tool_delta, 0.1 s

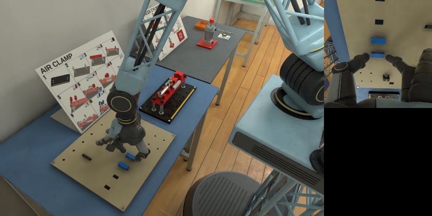R -84 650 448, 0 100 0, -86 0 50, 44, tips 0 -36 176, 30 121 160, 0 32 178, -30 125 157. Camera 1547, 3 68 73, 100 -5 0

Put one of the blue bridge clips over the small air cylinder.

R500500508500500500501t500500501i500505496m500502500r500499499
